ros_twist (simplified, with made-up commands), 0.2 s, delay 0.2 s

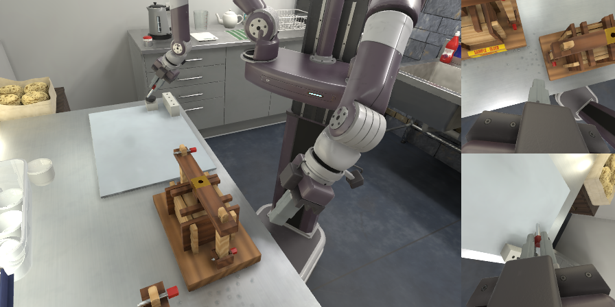R 210 -590 182, 20 -56 -81, 27 -76 59, 13. L 590 194 252, 25 -33 -91, -79 -61 0, 0. Base. Camera 964 335 673, -67 -46 -58, -59 81 4

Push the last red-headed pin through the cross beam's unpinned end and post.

right_twist: {linear: {x: 0.168, y: 0.179, z: -0.006}, angular: {x: -0.11, y: -0.50, z: -0.04}}
right_gripper: {position: 0.000}
left_twist: {linear: {x: 0.000, y: 0.000, z: 0.000}, angular: {x: 0.00, y: 0.00, z: 0.00}}
left_gripper: {position: 0.000}
cmd_vel: {linear: {x: 0.000, y: 0.000}, angular: {z: 0.00}}
